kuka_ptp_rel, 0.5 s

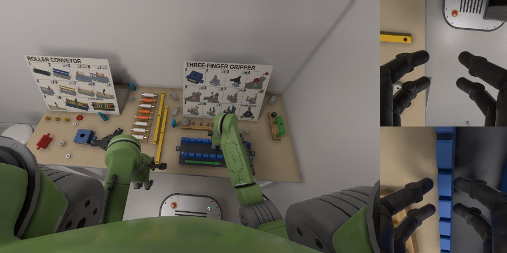R joints -18 -29 50 80 141 111 -20, 430 -100 49, 18 0 -98, -98 -2 -18, 22, tips 19 -19 146, 18 19 146, -18 20 147, -18 -19 146. L joints -7 -66 53 127 62 -150 73, 216 180 161, 0 0 -100, -100 -6 0, 33, tips 18 25 146, 18 -25 147, -18 -25 147, -18 25 147. Torso joints 758. Base. Camera 95 5 806, 47 4 -88, 8 -100 0

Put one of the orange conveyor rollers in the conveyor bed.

R: PTP_REL {A1 7.01, A2 7.04, A3 11.03, A4 -11.95, A5 -9.29, A6 20.52, A7 -17.33}
R: GRIP(22.2)
R: SET_index({index_x 0.0, index_y 0.3, index_z 1.1})
L: PTP_REL {A1 -0.01, A2 0.01, A3 0.15, A4 -0.15, A5 0.07, A6 -0.08, A7 0.08}
L: GRIP(33.3)
